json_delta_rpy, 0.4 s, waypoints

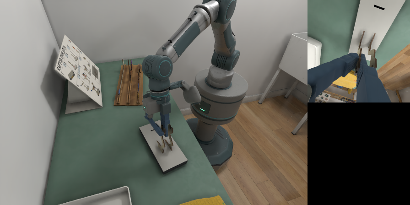R 660 218 135, 9 31 -95, -99 15 -4, 3. Camera 923 532 649, -43 -61 -66, -82 57 0

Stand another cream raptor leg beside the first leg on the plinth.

{"arm": {"position": {"x": 2.5, "y": -0.1, "z": -6.1}, "rotation": {"roll": 0.4, "pitch": 1.8, "yaw": 0.0}, "grip": 0.00}}
